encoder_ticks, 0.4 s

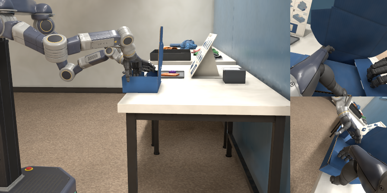R joints 16 73 -67 50 96 -73 -61, 600 -18 854, 2 6 -100, 7 100 6, 66, tips 15 6 124, 21 86 125, 4 89 125, -12 87 121, -28 89 109. L joints 36 28 -39 88 42 -47 39, 628 139 859, 34 -75 -57, -93 -36 -9, 96, tips 15 36 106, 21 -129 107, 4 -130 109, -12 -132 104, -30 -125 84. Torso joints 489. Base. Camera 853 -1531 1090, -12 97 -21, 99 12 -1
2226,2882,1288,2613,3142,1212,1358,66,15,6,124,21,86,125,4,89,125,-12,87,121,-28,89,109,2463,2364,1602,3055,2528,1512,2486,96,15,36,106,21,-129,107,4,-130,109,-12,-132,104,-30,-125,84,489,0,0,2048

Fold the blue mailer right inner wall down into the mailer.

2210,2852,1286,2594,3122,1243,1308,10,17,44,118,20,65,123,5,76,124,-12,79,122,-28,81,109,2458,2369,1603,3041,2528,1505,2492,96,12,35,107,21,-129,108,4,-130,109,-14,-131,104,-29,-124,84,489,0,0,2048
